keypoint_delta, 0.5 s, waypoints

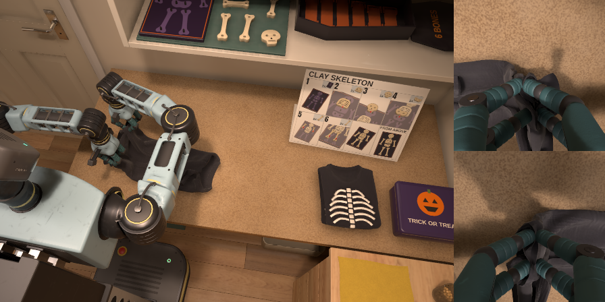R -364 1042 673, -1 100 0, 97 1 -24, 0, tips 19 -1 130, 19 14 130, -19 12 127, -19 -4 125. L -398 1041 535, -1 100 0, -96 -1 29, 0, tips 18 -1 129, 19 -13 131, -19 -3 126, -19 15 128. Base. Camera 1164, 0 88 47, 100 0 0

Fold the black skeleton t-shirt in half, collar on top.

R500500500t500526480i500460472m500470479r500527480 L500500500500501499500501499t500474480i500544466m500528478r500468479 B500442501
